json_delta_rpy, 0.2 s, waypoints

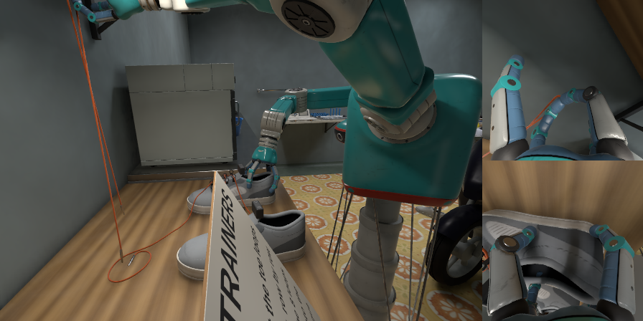R 370 172 54, 9 39 -92, -99 16 -3, 92, tips 0 -57 123, 59 0 123, 0 48 123, -54 0 123. L 587 512 530, 90 44 0, 0 -1 100, 0, tips 0 4 113, 76 0 122, 0 -5 112, -75 0 122. Base. Camera 100 817 364, 43 -85 -30, -89 -45 -3

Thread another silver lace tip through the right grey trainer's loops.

{"right": {"position": {"x": -0.2, "y": 0.2, "z": -0.7}, "rotation": {"roll": 0.2, "pitch": 0.5, "yaw": 0.1}, "grip": 0.61, "thumb": {"thumb_x": 0.0, "thumb_y": 36.0, "thumb_z": -5.0}, "index": {"index_x": -47.0, "index_y": -13.0, "index_z": -8.0}, "middle": {"middle_x": -4.0, "middle_y": -34.0, "middle_z": -8.0}, "ring": {"ring_x": 48.0, "ring_y": -13.0, "ring_z": -14.0}}, "left": {"position": {"x": 1.5, "y": -2.9, "z": 17.2}, "rotation": {"roll": 2.2, "pitch": -4.5, "yaw": 0.2}, "thumb": {"thumb_x": 0.0, "thumb_y": -18.5, "thumb_z": -20.0}, "index": {"index_x": 0.1, "index_y": 0.0, "index_z": -0.1}, "middle": {"middle_x": 0.0, "middle_y": 25.1, "middle_z": -28.3}, "ring": {"ring_x": 0.3, "ring_y": 0.0, "ring_z": 0.1}}}
